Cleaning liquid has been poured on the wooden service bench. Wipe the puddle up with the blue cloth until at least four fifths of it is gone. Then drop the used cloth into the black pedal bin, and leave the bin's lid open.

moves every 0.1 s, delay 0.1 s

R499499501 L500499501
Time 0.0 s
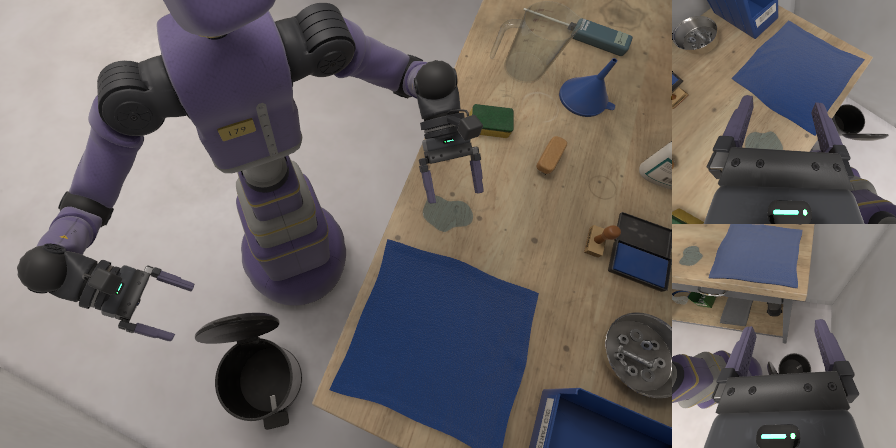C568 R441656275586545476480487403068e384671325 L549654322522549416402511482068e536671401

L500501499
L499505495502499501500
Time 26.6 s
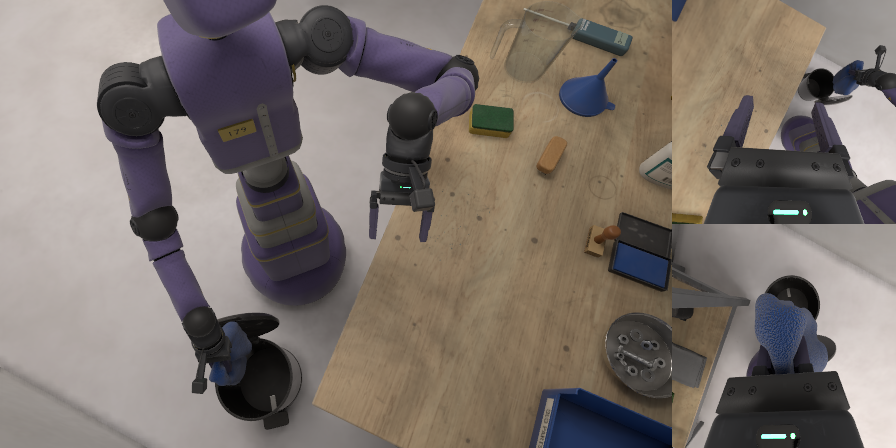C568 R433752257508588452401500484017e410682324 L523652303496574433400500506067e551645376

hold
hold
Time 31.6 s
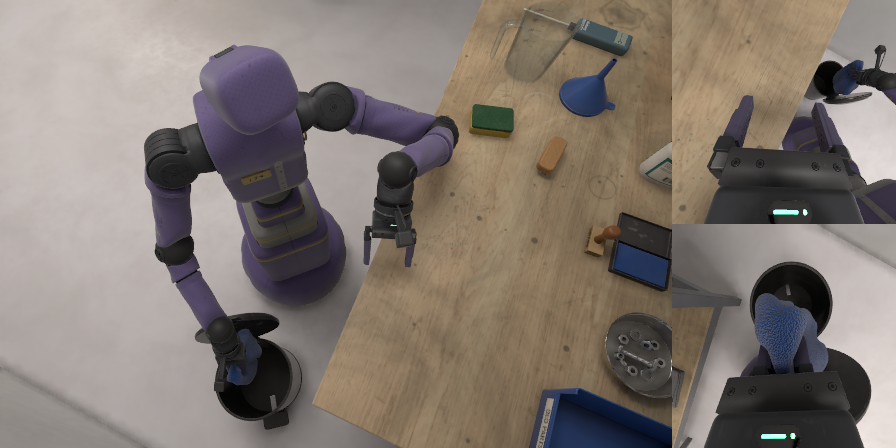C568 R433790257508588452401500484017e406721323 L523689303496574433400500506067e553684373

hold
hold
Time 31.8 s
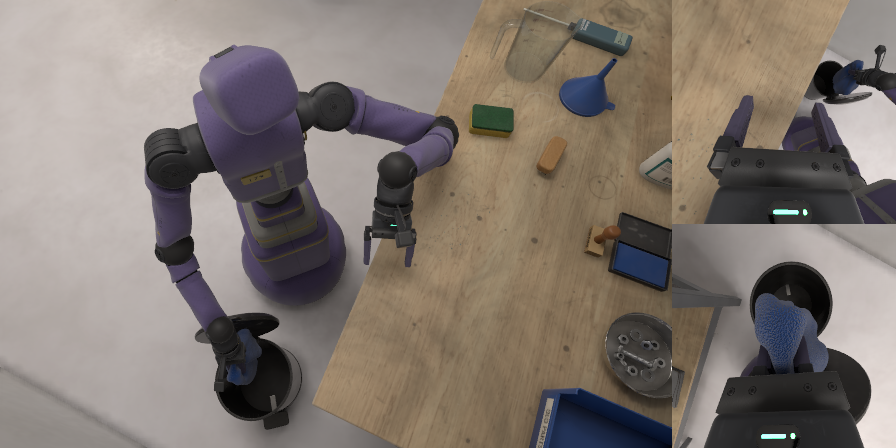C568 R433790257508588452401500484017e406721323 L523689303496574433400500506067e553684373

hold
hold
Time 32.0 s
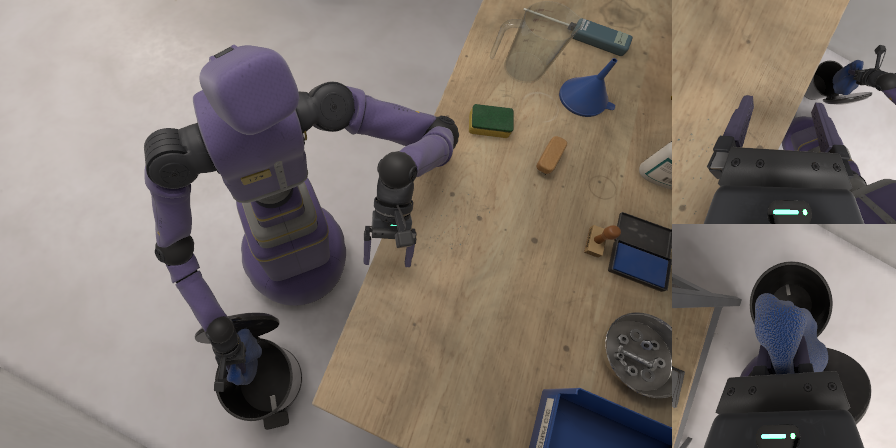C568 R433790257508588452401500484017e406721323 L523689303496574433400500506067e553684373

hold
hold
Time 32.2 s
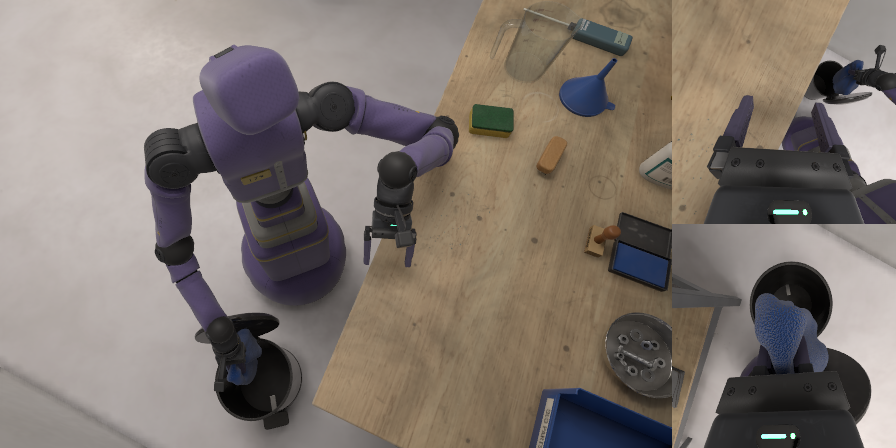C568 R433790257508588452401500484017e406721323 L523689303496574433400500506067e553684373

hold
hold
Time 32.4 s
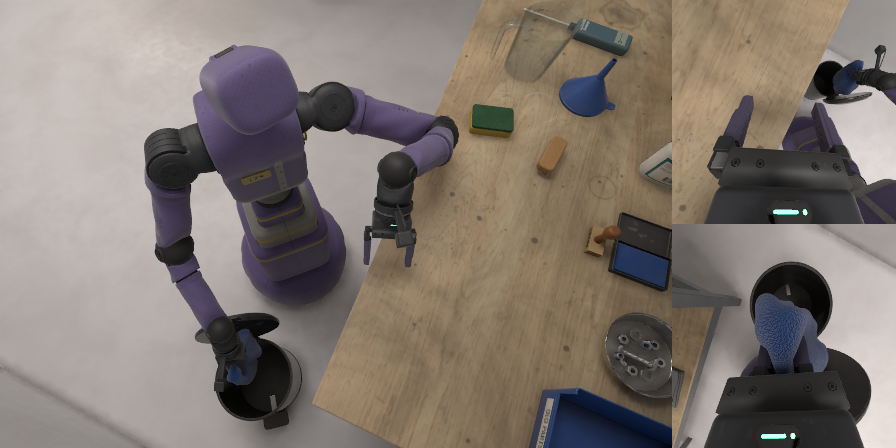C568 R433790257508588452401500484017e406721323 L523689303496574433400500506067e553684373

hold
hold
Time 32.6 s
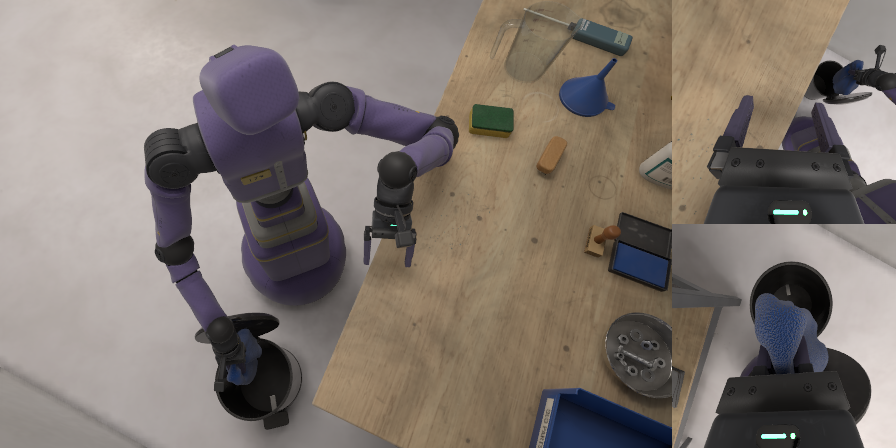C568 R433790257508588452401500484017e406721323 L523689303496574433400500506067e553684373

hold
hold
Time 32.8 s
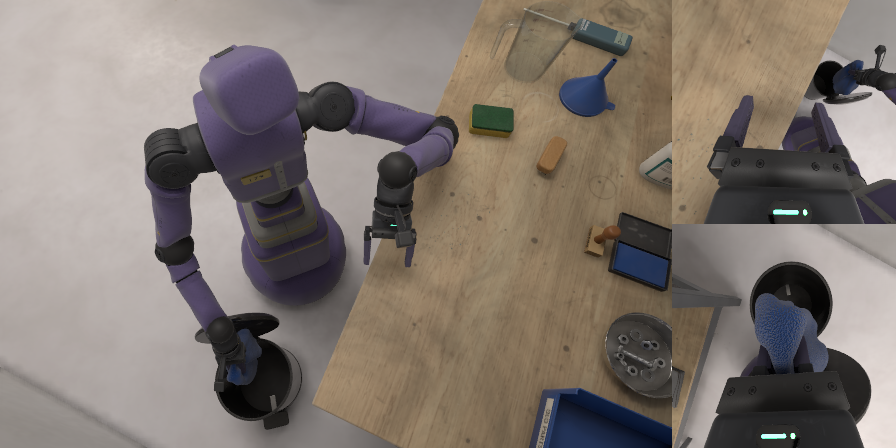C568 R433790257508588452401500484017e406721323 L523689303496574433400500506067e553684373

hold
hold
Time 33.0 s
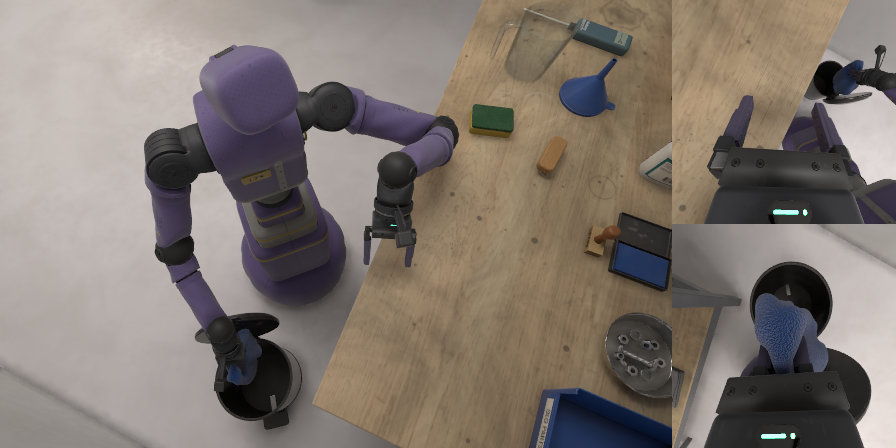C568 R433790257508588452401500484017e406721323 L523689303496574433400500506067e553684373

hold
R499498499
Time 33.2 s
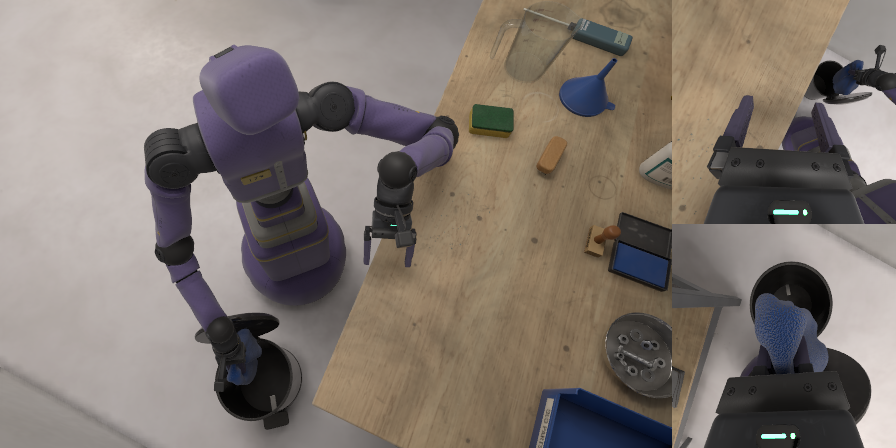C568 R433790257508588452401500484017e406721323 L523689303496574433400500506067e553684373

R499498497
R499499493
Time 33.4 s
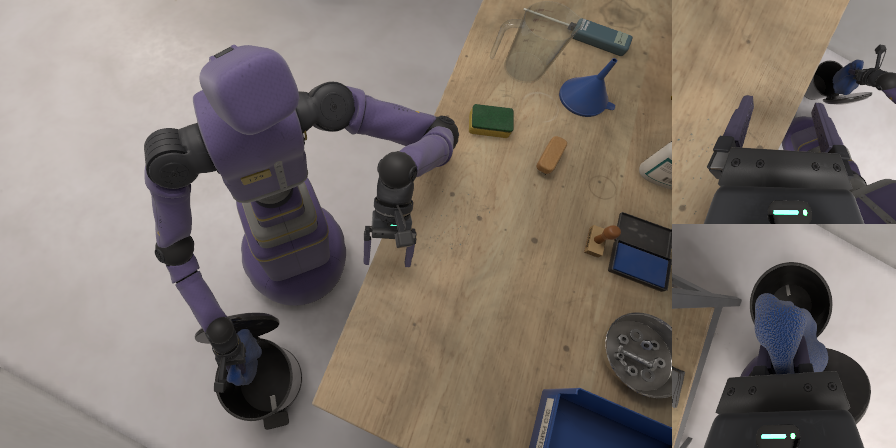C568 R433790256508588452401500484017e406721322 L523689303496574433400500506067e553684373

R499498490
R499497487
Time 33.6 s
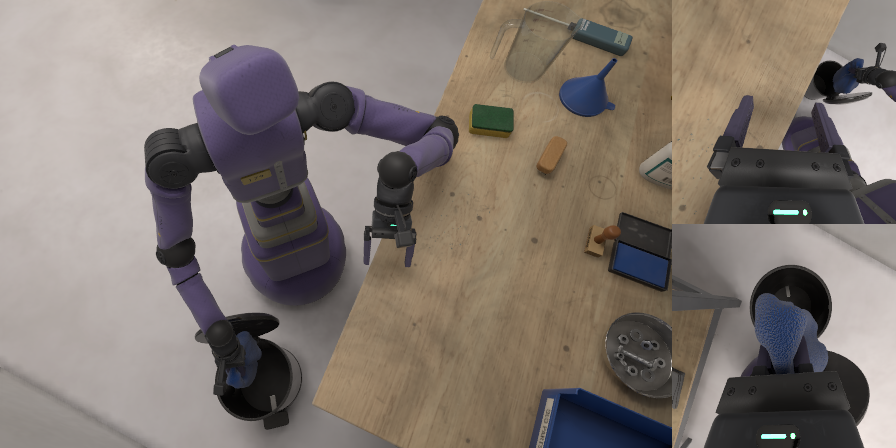C568 R433790254508588452401500484017e407720321 L523689303496574433400500506067e553684373

R499497485
R499498486
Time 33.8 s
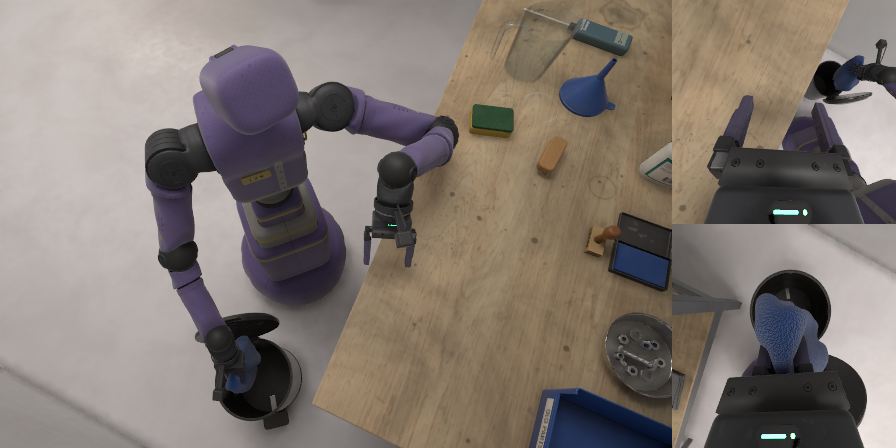C568 R433789251508588452401501484017e409719319 L523689303496574433400500506067e553684373

R499498489
R499497494
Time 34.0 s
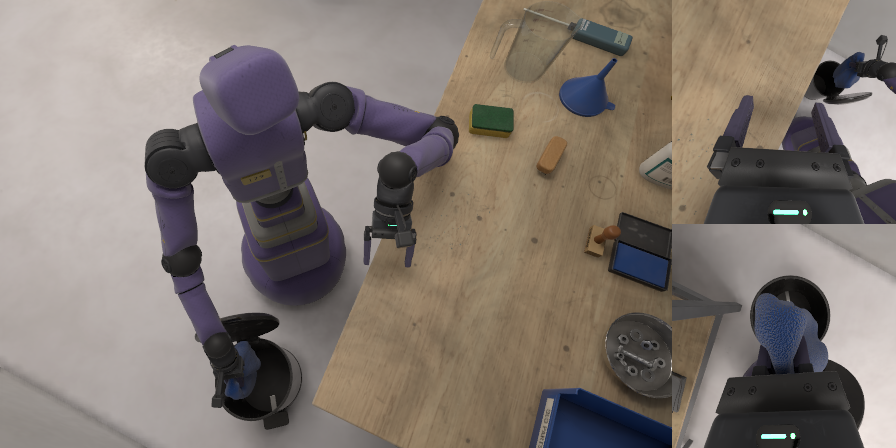C568 R432790248508588453401501484017e412717315 L523689303496574433400500506067e553684373

R499497497
hold
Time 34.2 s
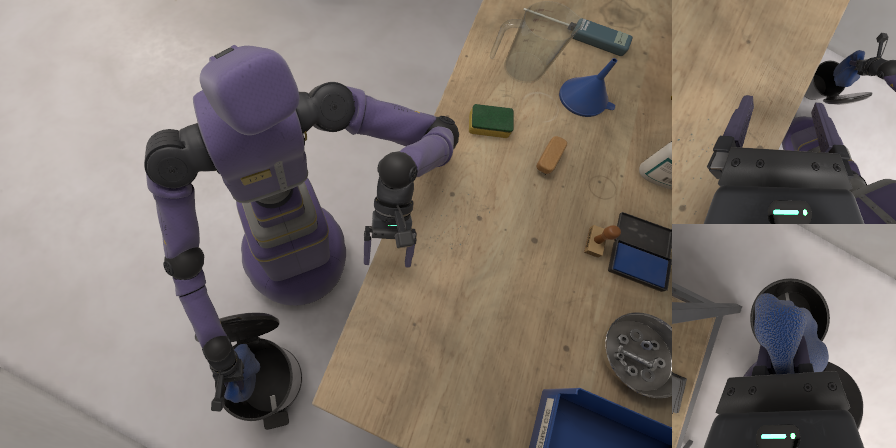C568 R432789246508588452401500484017e414716314 L523689303496574433400500506067e553684373

R500499501499501500540
R499499502499501500540
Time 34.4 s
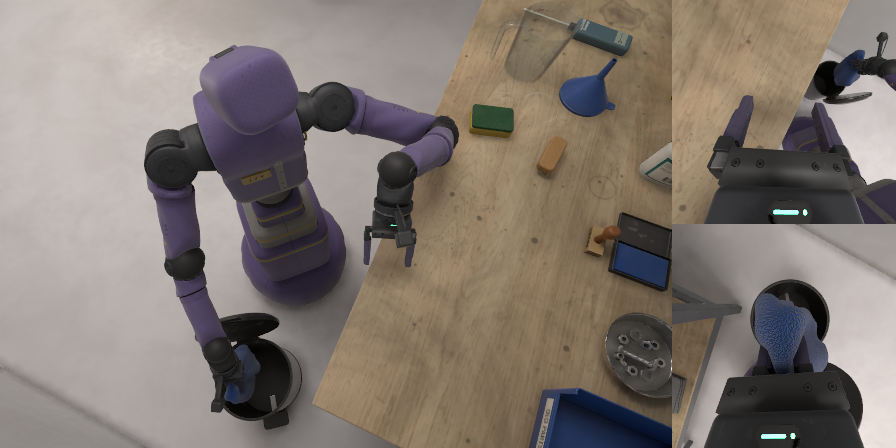C568 R432789246508588452401500484017e415716313 L523689303496574433400500506067e553684373

R499498502500501500540
R499498502500501500534
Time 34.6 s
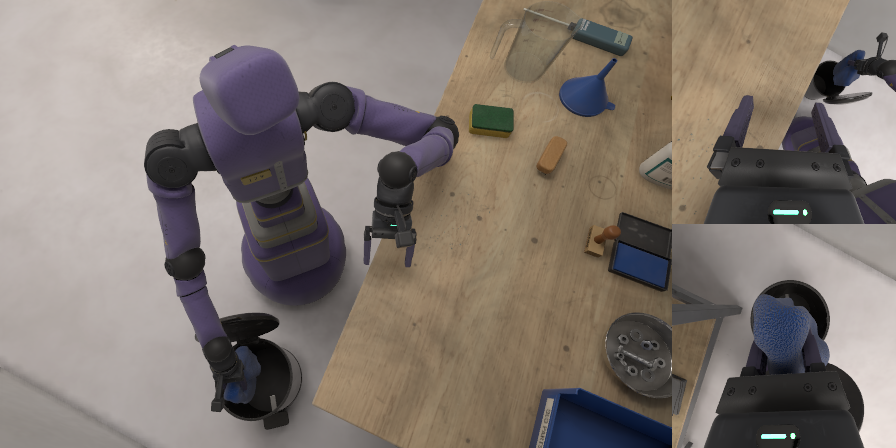C568 R432789246508587452401500485041e415716313 L523689303496574433400500506067e553684373

hold
hold
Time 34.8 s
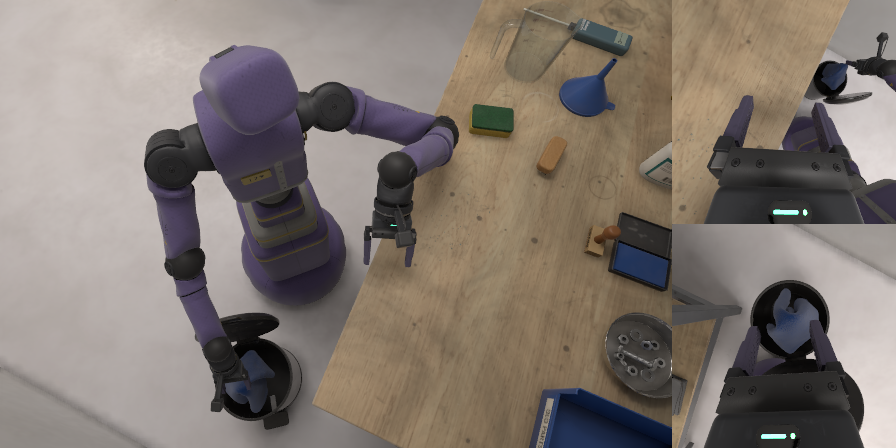C568 R432789246508587452401500485057e415716313 L523689303496574433400500506067e553684373

hold
hold
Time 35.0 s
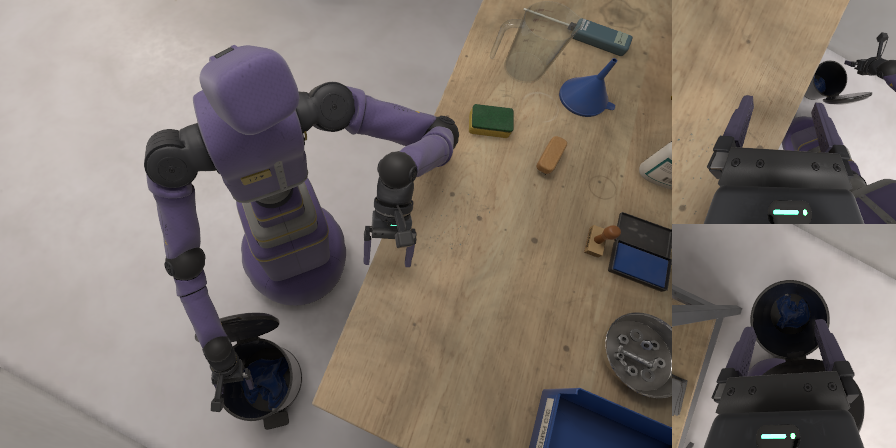C568 R432789246507587452401500486068e415716313 L523689303496574433400500506067e553684373

R500497501
R500492501
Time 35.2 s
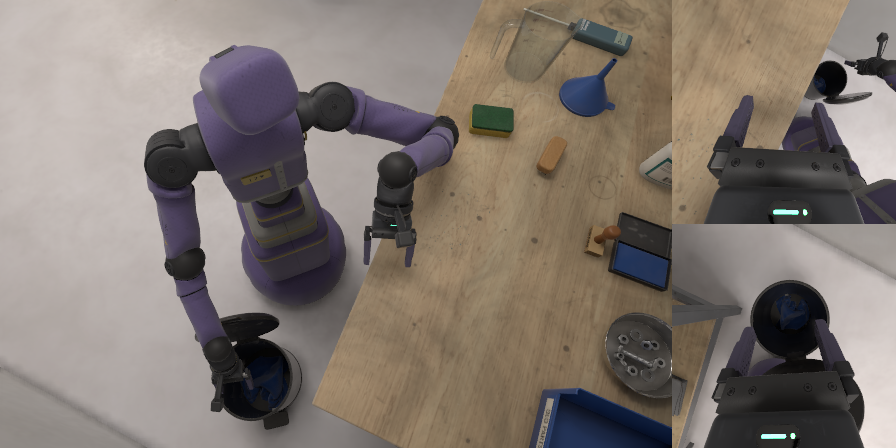C568 R432789246507587452401500486068e415716313 L523689303496574433400500506067e553684373

R499485500501501500500
R499475499
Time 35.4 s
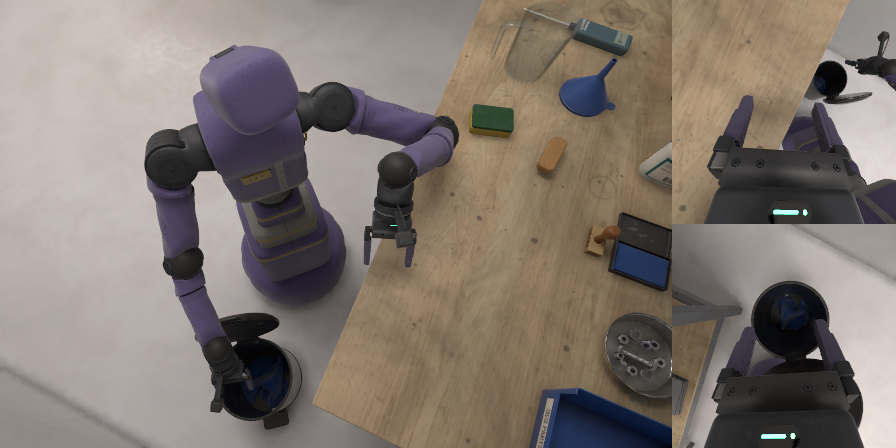C568 R433787246507587452401500486068e414716314 L523689303496574433400500506067e553684373

R500466498500501501500
R500462498500502501500
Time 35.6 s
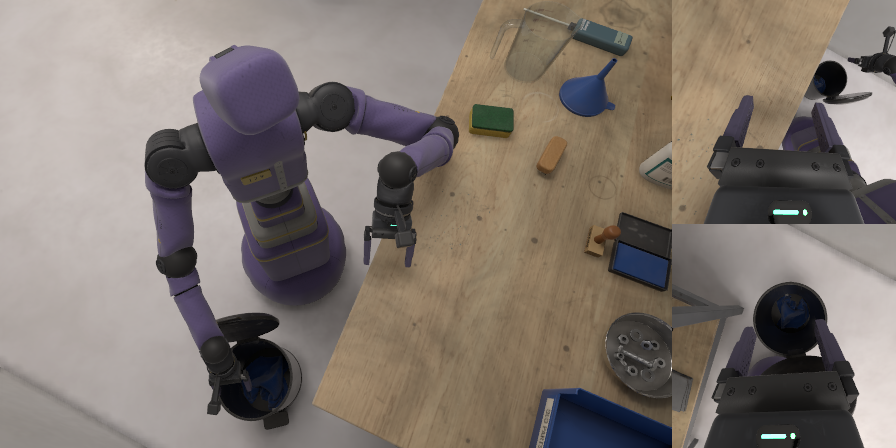C568 R432781245507588453401500487068e410716314 L523689303496574433400500506067e553684373

R500463497501502500500
R500472498
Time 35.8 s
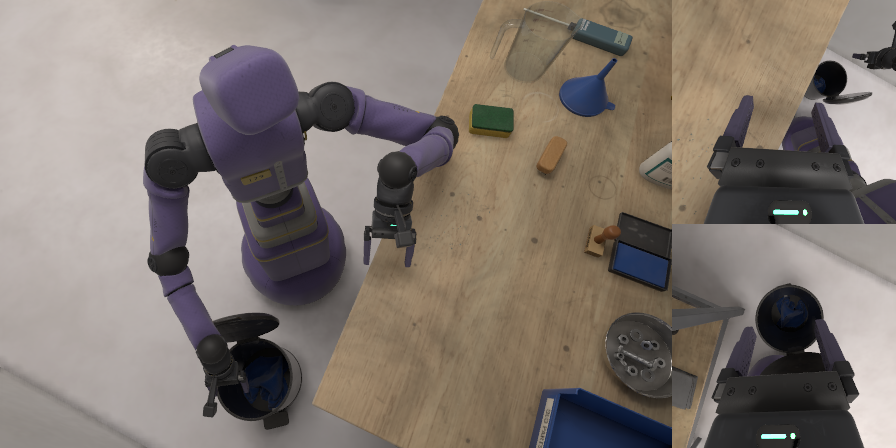C568 R433773244505588452401500488068e405715315 L523689303496574433400500506067e553684373

R500482499
R499491500
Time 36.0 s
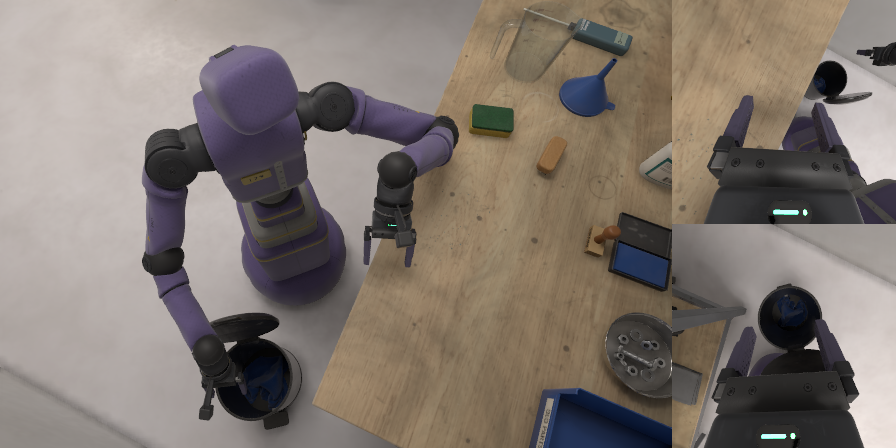C568 R433768244505588453401500489068e403714314 L523689303496574433400500506067e553684373

hold
hold
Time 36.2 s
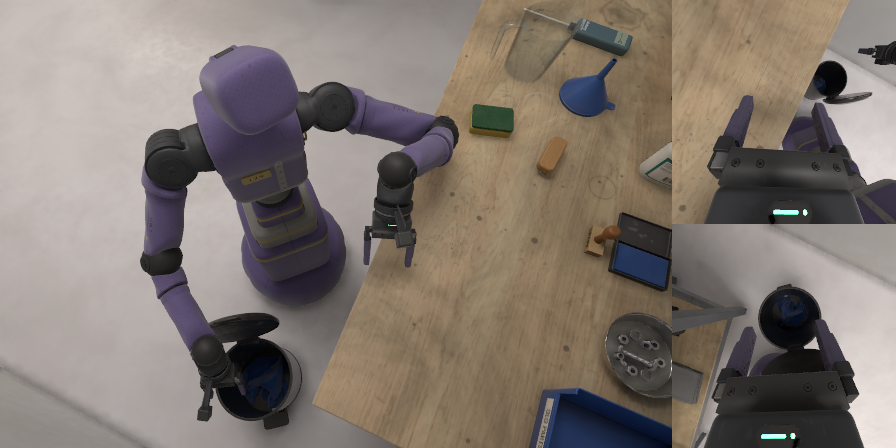C568 R433767243505588453401500489068e402714314 L523689303496574433400500506067e553684373

hold
hold
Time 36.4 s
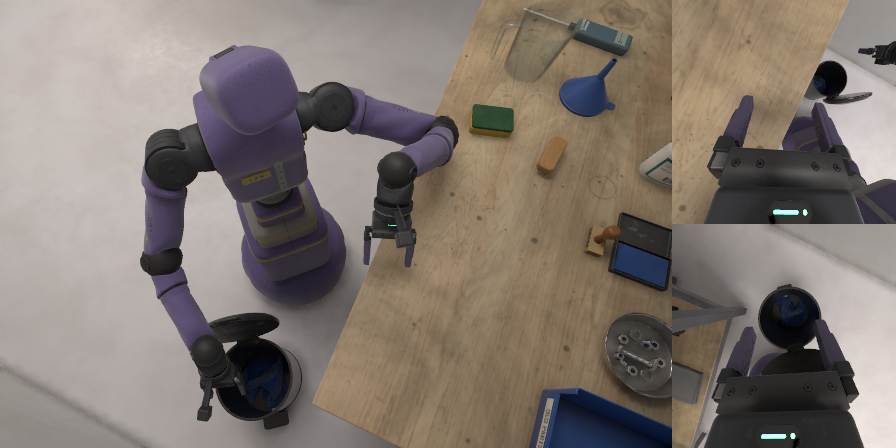C568 R432767243505588453401500489068e402714314 L523689303496574433400500506067e553684373

hold
R500499501
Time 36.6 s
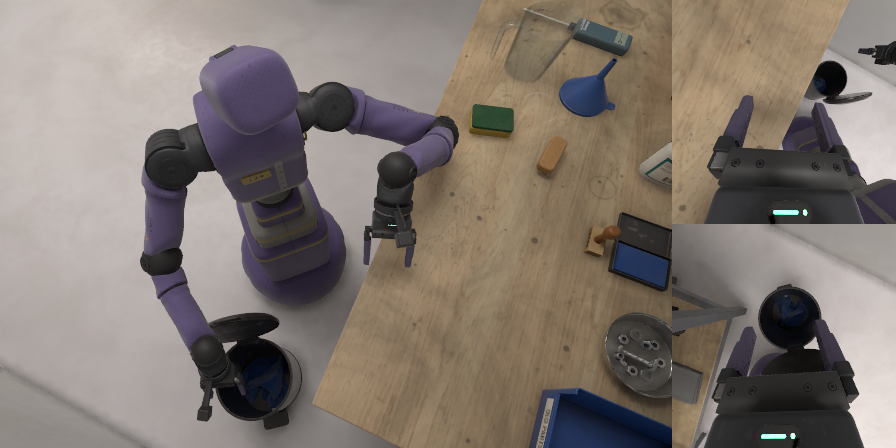C568 R432767243505588453401500489068e402714314 L523689303496574433400500506067e553684373

hold
hold
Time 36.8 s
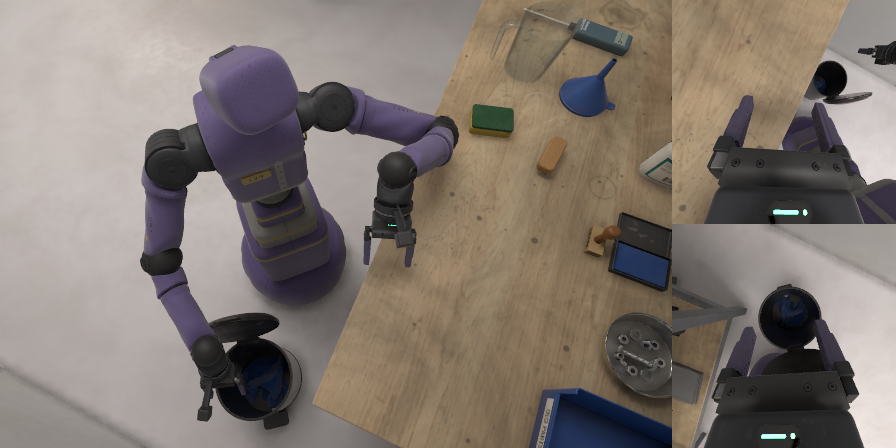C568 R433767243505588453401500489068e402714314 L523689303496574433400500506067e553684373

hold
hold
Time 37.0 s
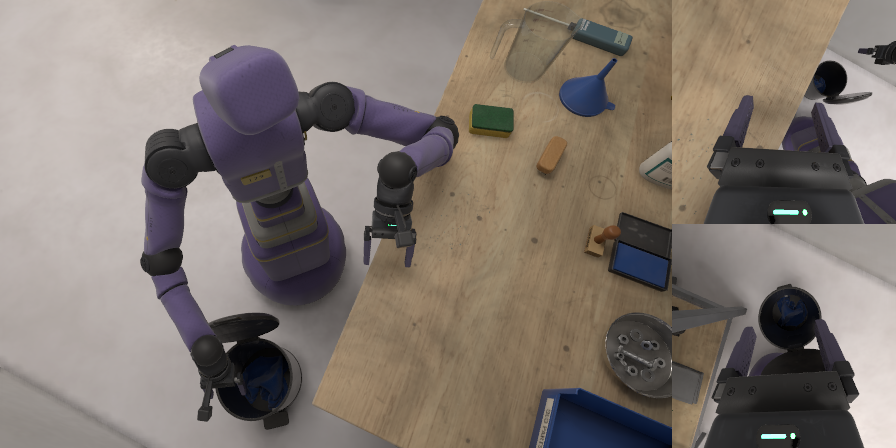C568 R433767243505588453401500489068e403714314 L523689303496574433400500506067e553684373

hold
hold
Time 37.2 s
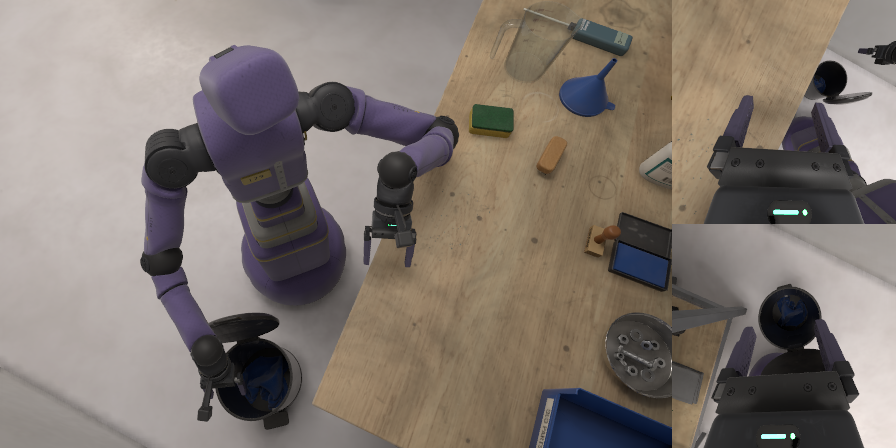C568 R433767243505588453401500489068e403714314 L523689303496574433400500506067e553684373

hold
hold
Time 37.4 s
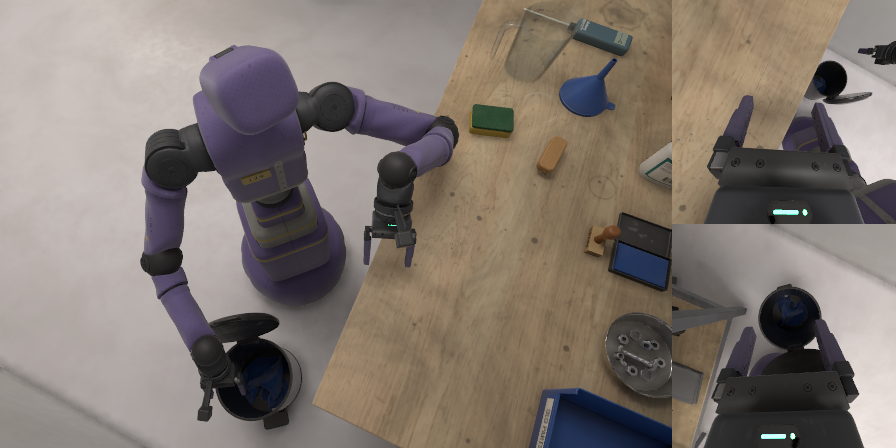C568 R433767243505588453401500489068e403714314 L523689303496574433400500506067e553684373

hold
hold
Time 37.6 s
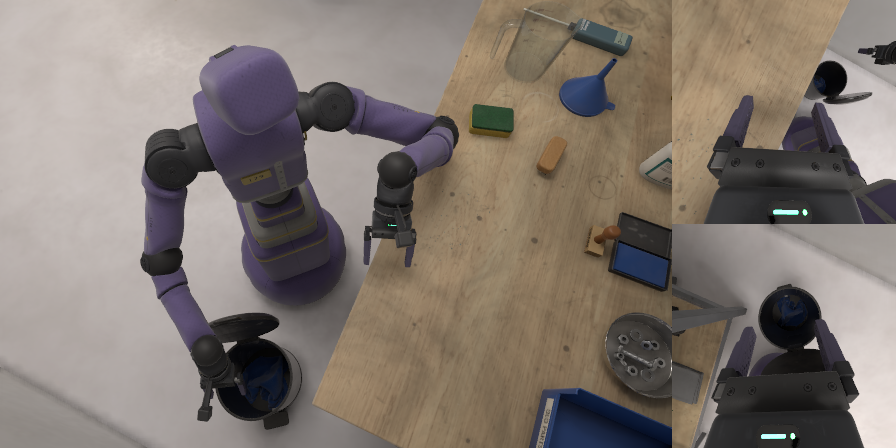C568 R433767243505588453401500489068e403714314 L523689303496574433400500506067e553684373

hold
hold
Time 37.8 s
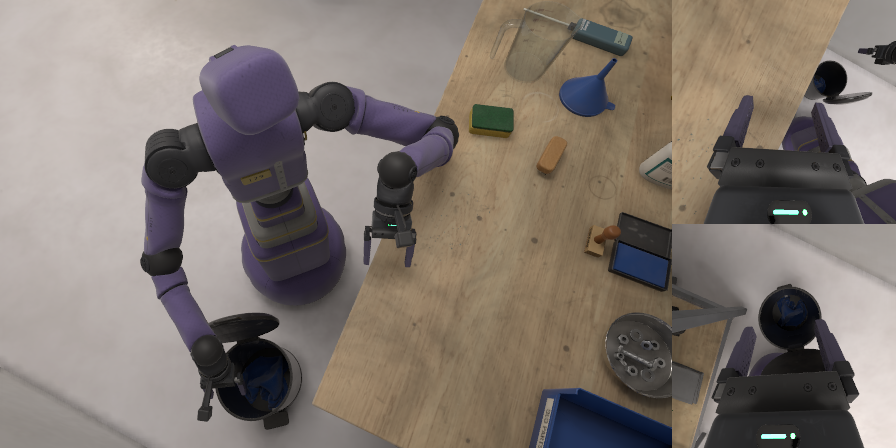C568 R433767243505588453401500489068e403714314 L523689303496574433400500506067e553684373

hold
hold
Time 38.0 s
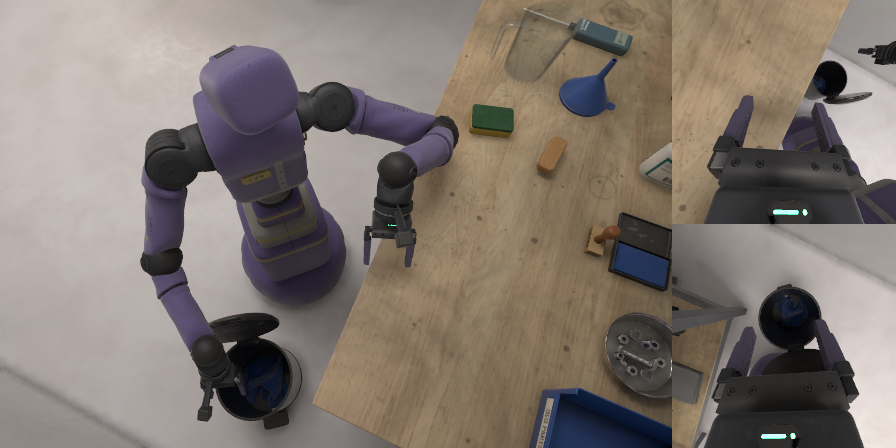C568 R433767243505588453401500489068e403714314 L523689303496574433400500506067e553684373

done
